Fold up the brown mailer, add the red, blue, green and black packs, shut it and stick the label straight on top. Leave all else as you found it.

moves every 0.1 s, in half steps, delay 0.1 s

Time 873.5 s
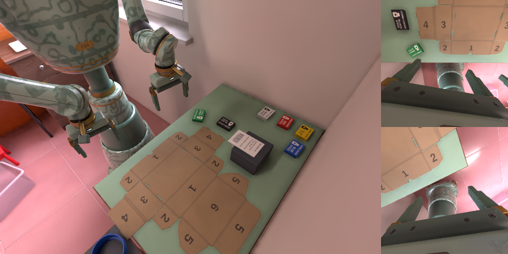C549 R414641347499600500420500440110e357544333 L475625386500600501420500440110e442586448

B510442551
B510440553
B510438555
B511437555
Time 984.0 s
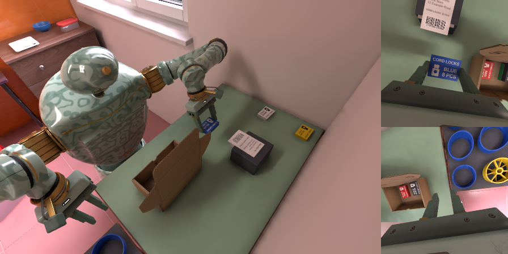C549 R435632290531595497438518424030e354602270 L507648373526594478435500424070e524607449

L425502401501496503500
L432502397
L435502396499498502500
L439502401499498502500
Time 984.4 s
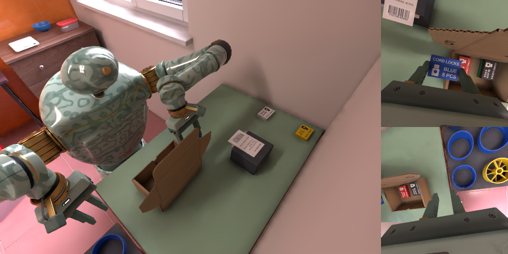C549 R435632290531595497438518424030e354602270 L493648352526594480437501422070e522598421

L446502410499498502500
L459512434497498501500
L475522461
L487518483
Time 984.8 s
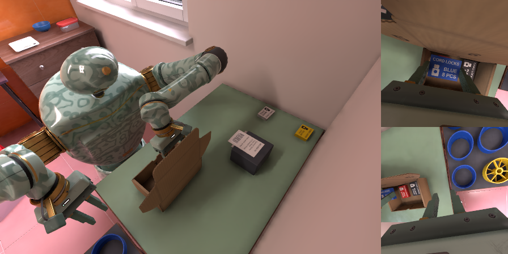C549 R435632290531595497438518424030e354602270 L485650338526594480438501421070e517595405

L496506495499500502500
L498500499
hold
L499504502
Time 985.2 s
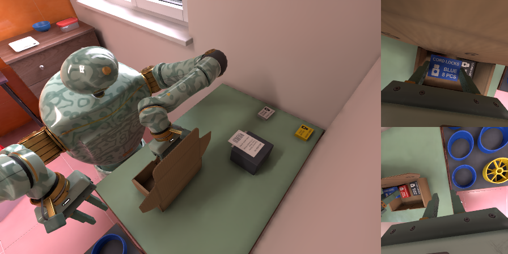C549 R435632290531595497438518424030e354602270 L484651338526595480438500421070e516596404

L499526502
L499552502
L499566502
L499564502e513548487
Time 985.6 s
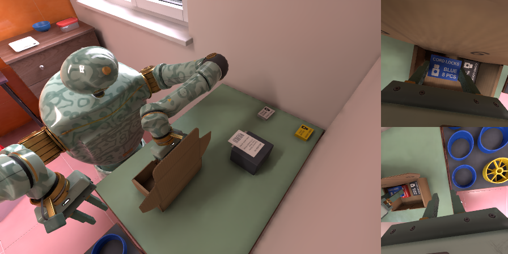C549 R435632290531595497438518424030e354602270 L484660338526595480438500421070e518601402

L497550501
L497534501500500500509
L499518502
hold
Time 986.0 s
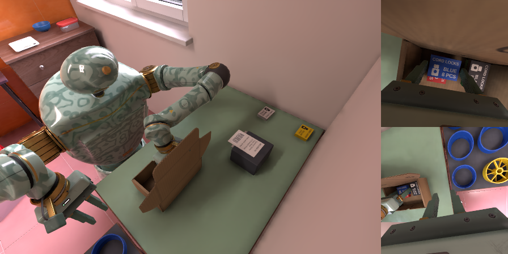C549 R435632290531595497438518424030e354602270 L484669338526595480438500421079e519607400

hold
hold
R506500513504510500503 L499470502
R515500526509524501505 L501440503500500500497
R522498540513536501500 L504410512499504502500
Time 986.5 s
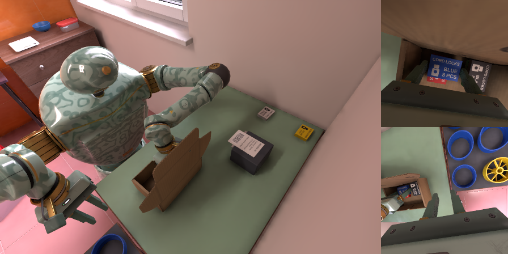C549 R436632291530595498434519427035e356601270 L484665338526595480438500421078e519603402

R526498549517544499503 L510400525498508503497
R529498556520550498500 L521408553497518508500
R532498558522552499504 L530426580497526512497e533510617
R534498559522554499500 L539444600497532517500
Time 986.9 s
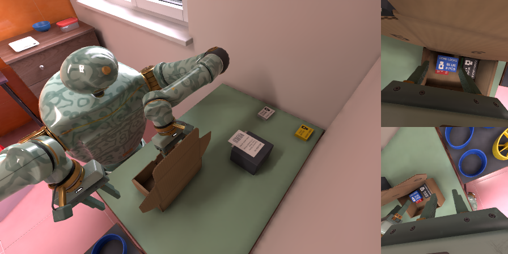C549 R442632301530595499415526455042e366599270 L487646345520595476431496427070e522598419

R534500559522554499500 L542454606497534520497
R530498554521550501500 L539458604498534518500
R527498547519544500504 L535462595498532515497
R520500536514536500500e534492507 L528470576497526512500
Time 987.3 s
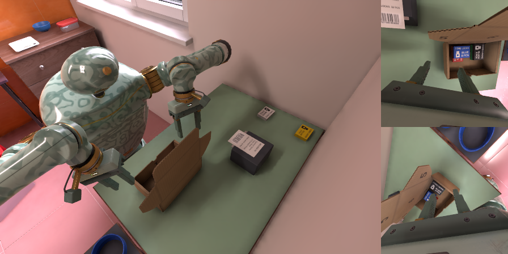C549 R449632312530595502405530493046e377597271 L495636366501596470417484446064e525607447

R514500527510526499500e520492505 L520478555499518509497
R505498515506514499500 L510488530501510506500
R502500504503504499500 L504498509502504501497
hold
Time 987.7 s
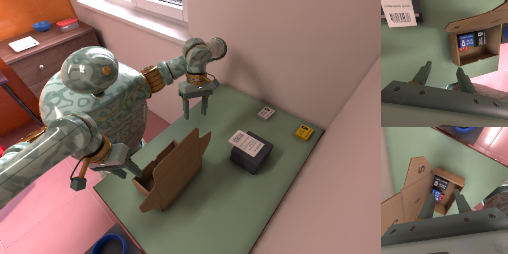C549 R452632317531595503405530510046e380596272 L499632376492595469413479456058e523610455

L499500502500500500497
hold
L499498502500498500497
hold
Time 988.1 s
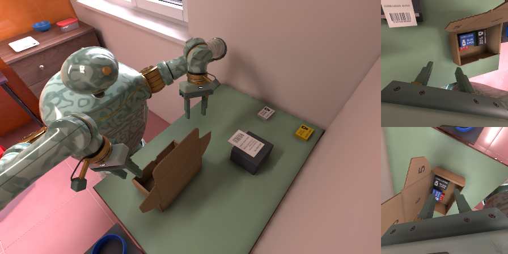C549 R452632317531595504405530510046e380596272 L499633376492595469413479456052e523610456

L498500499500500500497
hold
R499498502 L500498500500500500497
L499498502
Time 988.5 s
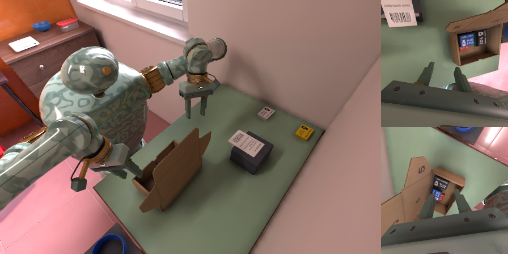C549 R452632317531595504405530510046e380596272 L499633376492595469413479456046e523610455

B496495503
B490487508
B482477514
B476469518
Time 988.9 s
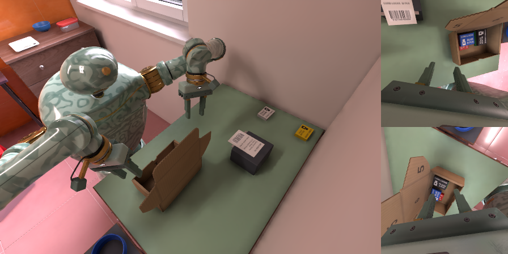C549 R449632317530595504405530508046e377596271 L496633377493595469414479455046e516610457

B470461522
B467456525
B465454527
B465454527
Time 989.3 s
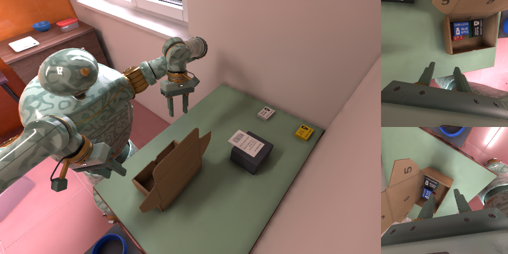C549 R435632318530595506405530502046e365596267 L477632381495595469417479449046e492610462

B466455526
B469460523
B474467519
B480474515
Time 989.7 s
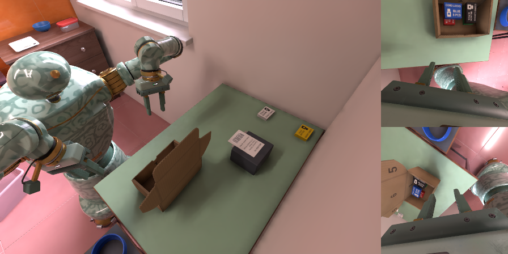C549 R419632318530595508405530496046e355596262 L457632383497595469420479443046e467610466

B487483510
B494493505
hold
hold
